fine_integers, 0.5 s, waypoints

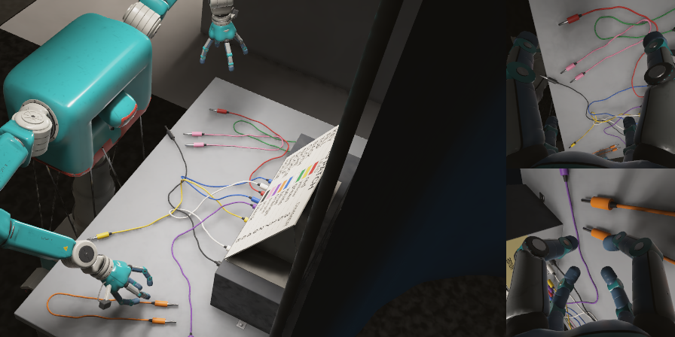R 453 -398 83, 65 28 -70, -73 46 -50, 40, tips 0 -27 123, 27 0 123, 0 27 123, -27 0 123. L 289 353 297, 16 0 -99, 69 71 12, 126, tips 0 73 123, 73 0 123, 0 -73 123, -72 0 123. Base. Camera 897 -1080 1513, -20 64 -74, 90 42 13
45325,-39815,8284,-13135,19554,-1809,4047,0,-2710,12289,2683,0,12323,0,2677,12315,-2662,0,12322,28872,35258,29725,11374,27666,958,12610,0,7275,12339,7277,0,12313,0,-7251,12308,-7227,0,12299,0,0,0

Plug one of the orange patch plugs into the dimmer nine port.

48208,-37612,5144,-13117,19576,-1847,4048,0,-2708,12347,2762,0,12302,0,2728,12306,-2693,0,12331,28868,35290,29713,11373,27669,944,12610,0,7266,12343,7279,0,12350,0,-7293,12326,-7269,0,12322,-3,0,-1
